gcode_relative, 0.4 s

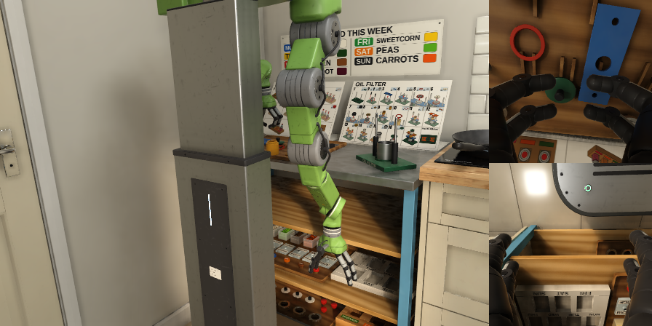R 211 -180 514, 0 0 -100, 0 100 0, 126, tips 18 -74 147, 18 74 147, -18 74 147, -18 -74 147. L 499 281 950, 6 -2 -100, -8 100 -3, 29, tips 19 23 131, 18 -22 130, -18 -23 130, -18 23 130. Base. Camera -904 -747 1247, 74 62 -25, 63 -77 -6

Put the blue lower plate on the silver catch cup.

T2 G91 G1 X-3.1 Y13.3 Z-7.8 A1.5 B0.0 C-1.4 S37.2
T2 M100 (thumb) 0.0 6.3 0.2
T2 M100 (index) 0.0 -6.6 -0.2
T2 M100 (middle) 0.0 -6.4 -0.1
T2 M100 (ring) 0.0 5.2 0.3
